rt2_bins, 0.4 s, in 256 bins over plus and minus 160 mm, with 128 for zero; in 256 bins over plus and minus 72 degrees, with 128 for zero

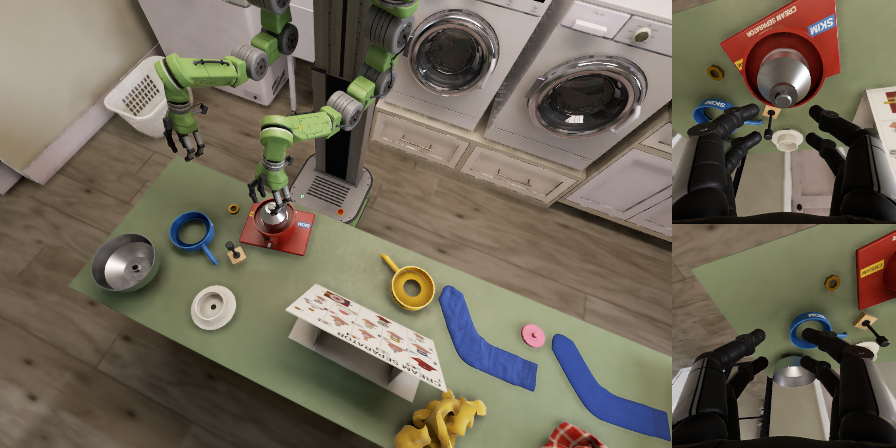R 577 -261 244, 32 -7 -95, 22 98 0, 40, tips 18 -28 147, 18 28 147, -18 27 146, -18 -28 146. L 614 52 210, 33 -8 -94, 21 98 -1, 55, tips 18 35 147, 18 -36 147, -18 -35 147, -18 35 146. Base. Camera 981 417 1080, -40 -15 -90, -41 91 3

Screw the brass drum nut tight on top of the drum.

0 135 153 99 130 136 143 182 128 129 128 128 126 128 128 127 128 128 129 127 99 165 136 128 129 139 144 128 128 128 128 128 128 128 128 128 128 128 128 128 128 128
